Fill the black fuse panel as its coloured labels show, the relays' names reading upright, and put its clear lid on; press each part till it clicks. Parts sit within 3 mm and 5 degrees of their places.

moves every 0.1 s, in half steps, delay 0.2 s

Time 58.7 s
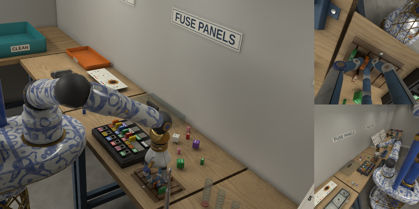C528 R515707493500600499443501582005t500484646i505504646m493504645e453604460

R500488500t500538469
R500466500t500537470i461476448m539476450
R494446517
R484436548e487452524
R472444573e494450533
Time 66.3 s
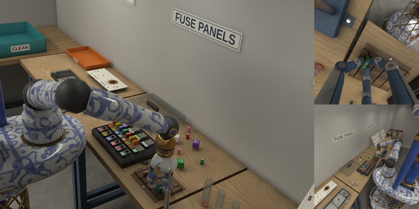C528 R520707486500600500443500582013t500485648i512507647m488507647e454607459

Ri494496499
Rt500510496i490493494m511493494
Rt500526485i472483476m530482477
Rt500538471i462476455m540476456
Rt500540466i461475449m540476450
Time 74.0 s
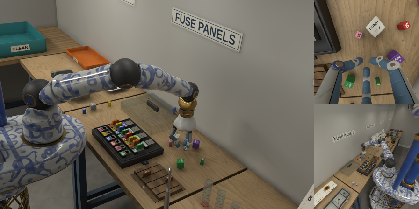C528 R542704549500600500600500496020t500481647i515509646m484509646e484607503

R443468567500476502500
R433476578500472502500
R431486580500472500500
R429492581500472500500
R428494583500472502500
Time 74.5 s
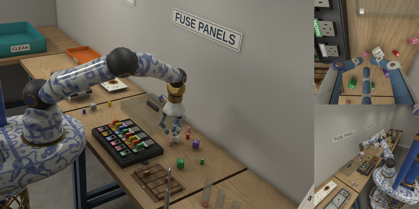C528 R528696565500600500598500517020t500481647i515509646m484509646e481599508

R431498582502472502500
R429500581502470502500
R429500579500470500500
R429500581500472500500
R428500583502472500500
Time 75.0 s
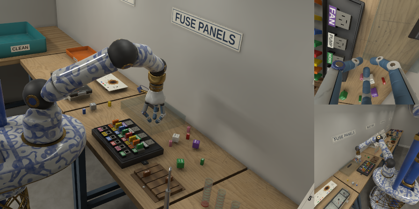C528 R510696585500600499591500541020t500481647i515509646m484509646e481597517

R431500582502472502500
R429500581500470502500
R429500581500470500500
R429500581500472500500
R429500579502472500500
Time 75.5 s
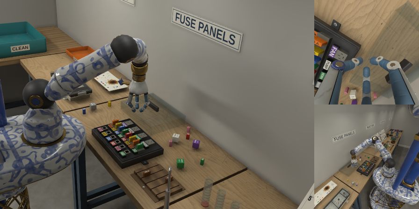C528 R490696607500600499577501564020t500481647i515509646m484509646e481598533

R429502581502472500500
R433504576500474500500
R459502547500484500500
R486500514
hold
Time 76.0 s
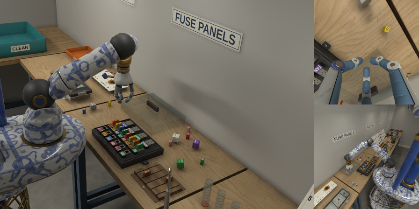C528 R472697628500600499559501581020t500481647i515509646m484509646e478602552

hold
R481504522500492500500e524554505
R460508541500482502500e546630516
R464508540500484502500e546674516
R483504522e525628511
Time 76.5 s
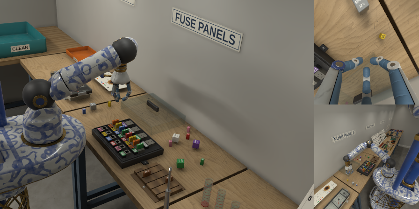C528 R467697632500600499553501585021t500481647i515509646m484509646e482615555

Re508556503
hold
hold
R495474495e497464494
R487442490e489422492
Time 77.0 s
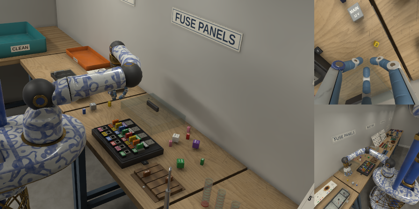C528 R465698635500600500550501587021t500481647i515509646m484509646e486632557

R480418487e481400487
R480416487500500500500e478408485
R487444492e485444490
R494480497
hold
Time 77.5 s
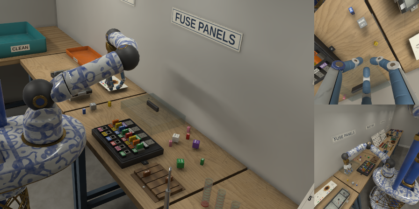C528 R461680632500600500550500587021t500481647i515509646m484509646e482612554

hold
R502498498
R504486497502500500500
R509466491506500501500e499476476
R516444484510498503500e497460459
R519422478512498504500e493446447
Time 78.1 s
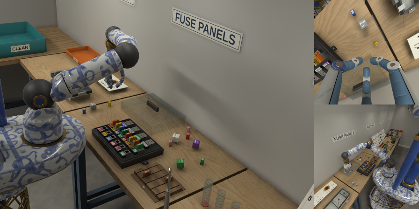C528 R461679632500600500550500587021t500481647i515509646m484509646e482611554

R518404470514496502500e485432433
R513390461516494500500e472420422
R504382454518494500500e457412416
R492382453516492498500e439406413
R476388450515490494500e418404419
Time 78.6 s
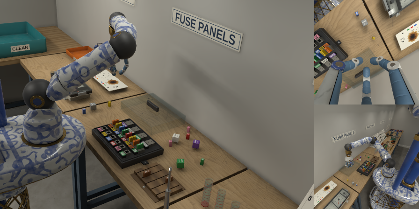C528 R466654625498599514547489588021t500481647i515509646m484509646e476590533

R462402453511488491500e398408430
R449420459507488491500e382412446
R439448470501488490500e371422469
R434478481495490491500e364432494
R439508492491492495500e364448518
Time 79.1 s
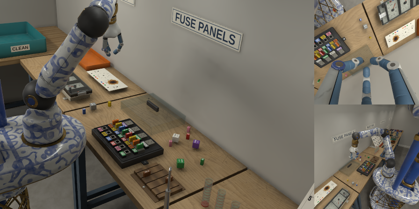C528 R459629614502597525538476589021t500481647i515509646m484509646e455570517

R447534501488494496500e371462541
R459558509486496498500e385476561
R470576510484500502500e403490576
R483586508485502504500e422502583
R491588505485504504500e441510581
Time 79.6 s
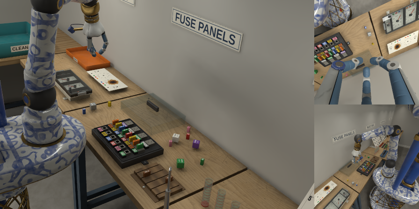C528 R443636612507599516531483594021t500481647i515509646m484509646e415557528

R502588500487506506500e461514582
R506580497489506507500e477516570
R507568493491506507500
R507552493493506505500
R505534495496504503500
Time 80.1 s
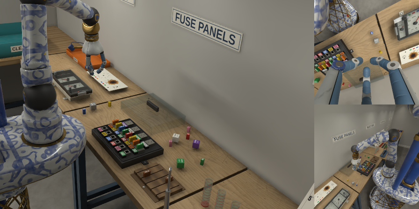C528 R442657612503600504535496593021t500481647i515509646m484509646e405560545

R503516496
R500504498
hold
hold
hold
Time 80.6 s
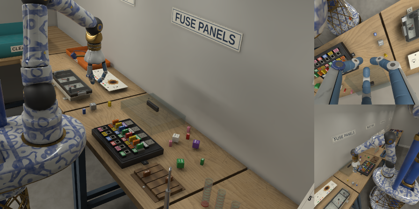C528 R443665610500600500538500592021t500481647i515509646m484509646e404562552

R506488513
R512478530
R521482555
R530488577
R536500592
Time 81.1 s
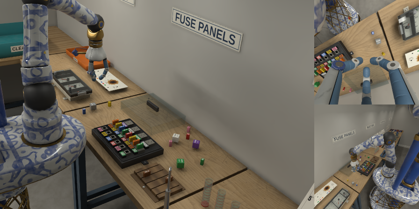C528 R445662617500600500538500592021t500481647i515509646m484509646e403564557

R537512590
R532536579
R526562566
R519582551e512558562
R513592536502502498500
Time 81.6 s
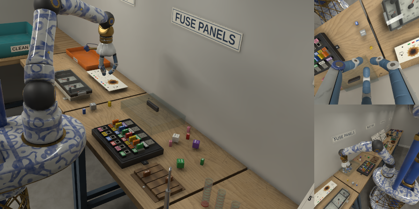C528 R454669639500600499538501592021t500481647i515509646m484509646e407579579

R509596523
R506598515
R503594508
R501584504
R502566500
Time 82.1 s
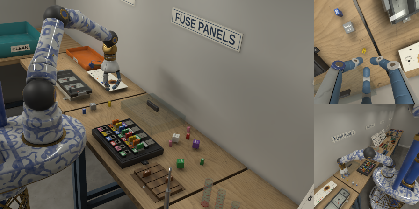C528 R456694645500600499539501592021t500481647i515509646m484509646e411592591

R502544500e502522514
R500520500e497512508
R498506500
hold
hold
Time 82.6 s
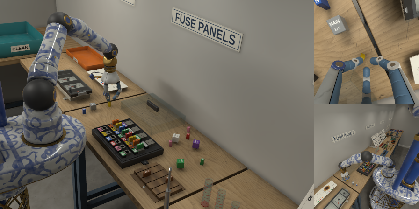C528 R456705646500600500539500592021t500481647i515509646m484509646e411598594

Rt500497499i497498500m503499500
hold
Rt500496499
Rt500494500i497499500m502498500
Rt500494501i497499500m502498500
Rt500495501i497498500m502498500
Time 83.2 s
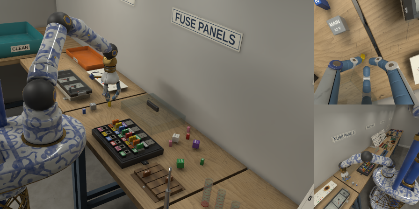C528 R456705646501600500539500592019t500478646i513507646m487508646e411598594

Rm503499500
Ri498498500m503499500
Ri497498500m503499500
Rm503498500
hold
hold
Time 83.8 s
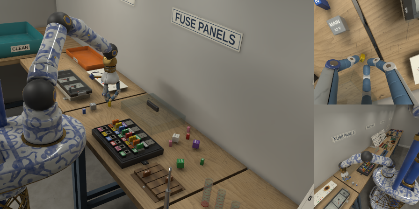C528 R456705646501600500539500592016t500472647i508505646m491505647e411598594

R504500497500498502500
R507504495
R504512497500498500500
R500518498
R500518500
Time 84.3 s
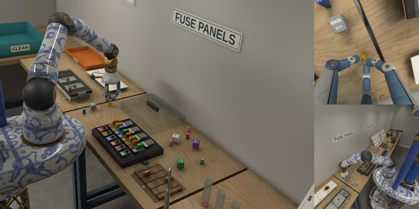C528 R457706645500600500538501592015t500472647i507504646m492504647e412598595

R500516500
hold
hold
hold
hold
